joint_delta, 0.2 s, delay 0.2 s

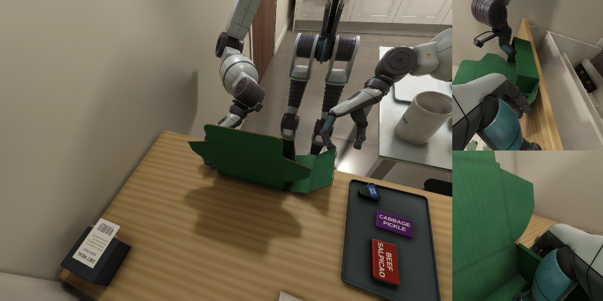R joints 15 28 -27 110 -17 -71 103, 663 -233 867, 53 22 -82, 55 -83 13, 59, tips 24 19 153, 30 98 155, 6 99 154. L joints 62 59 -95 130 -2 -47 21, 518 128 918, 64 20 -74, -34 94 -3, 60, tips 22 -18 153, 30 -98 155, 6 -97 154. Torso joints 569. Base. Camera 1033 12 1500, -52 -32 -79, -37 92 -13

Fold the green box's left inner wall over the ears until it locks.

R500497491487477506503511t480488497i500501500m500501500 L508501503501514507496501t500500500i500501500m499498501 T499 B500500500
